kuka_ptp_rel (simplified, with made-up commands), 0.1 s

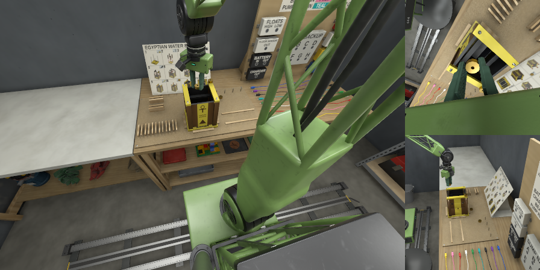R joints -9 3 128 0 49 -131, 511 71 247, 0 0 -100, 65 76 0, 26. Torso joints 546. Camera 11 176 599, 57 -15 -81, -25 -97 0

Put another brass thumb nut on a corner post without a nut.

PTP_REL {A1 -1.50, A2 -0.16, A3 -0.09, A4 -0.16, A5 0.25, A6 -5.18}
GRIP(13.5)
